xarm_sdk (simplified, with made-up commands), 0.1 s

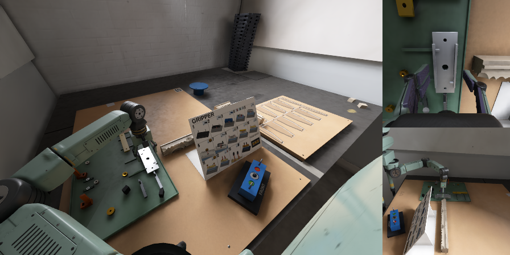R 719 -79 67, 0 -1 -100, 3 -100 1, 74. Base. Camera 230 -44 577, 67 -41 -62, -52 -86 0
arm.set_servo_cartesian([719.0, -78.7, 67.4, 179.6, 0.0, 1.5])
arm.set_gripper_position(527)
base.move(0.0, 0.0, 0.0)

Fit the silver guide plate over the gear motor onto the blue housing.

arm.set_servo_cartesian([721.0, -77.1, 64.1, 179.7, -0.3, 1.6])
